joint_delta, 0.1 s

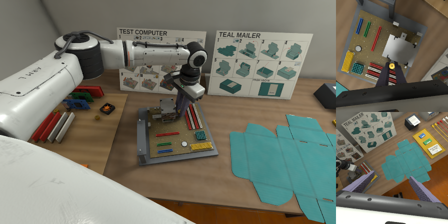R joints 120 56 -69 125 -72 107 -85, 369 -219 389, 42 3 -91, -34 -92 -19, 128. L joints 84 21 -96 71 87 -87 -158, 530 143 50, -7 9 -99, 48 88 4, 18. Torso joints 384. Base. Camera 141 30 528, 59 26 -77, 40 -92 0

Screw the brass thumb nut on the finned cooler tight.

R500499500500500500500500 L501498498502495498500494 B500500500
